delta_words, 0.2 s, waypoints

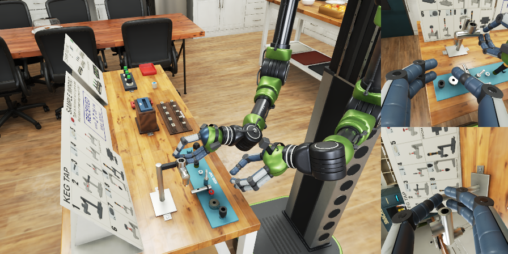R -44 584 675, -89 39 -25, 38 92 10, 3, tips 0 -11 144, 12 9 146, -12 9 146. L 119 554 551, -85 53 -1, -1 0 100, 23, tips 0 21 146, 12 -20 146, -12 -20 146. Base. Camera 735, -1 57 82, 100 1 0

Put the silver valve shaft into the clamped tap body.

R right 0 tipaway 0 close 3t500504499i500497499m500497499 L right 0 tipaway 0 open 1t500500500i500500500m500500500 B500500500
